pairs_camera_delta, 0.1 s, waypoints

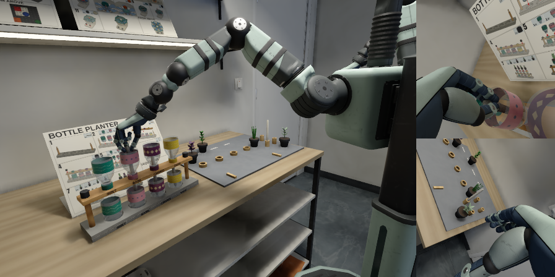R 655 -249 1037, 5 96 28, -91 -7 41, 81, tips 13 -10 103, 18 89 104, 3 90 105, -11 90 102. L -246 30 669, -5 98 21, 99 2 14, 1, tips 13 -34 103, 19 -44 105, 5 -52 106, -9 -34 49. Base. Camera 1218, -5 -96 -28

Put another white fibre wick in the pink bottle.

R: position x=+1 y=+0 z=+0 | L: position x=+0 y=+5 z=+2 grip=-1 thumb thumb_x=+0 thumb_y=-7 thumb_z=-3 index index_x=+0 index_y=+1 index_z=+0 middle middle_x=+1 middle_y=+6 middle_z=-2 ring ring_x=+0 ring_y=+0 ring_z=+1 | base forward=+0 left=+0 turn_left=+0.0
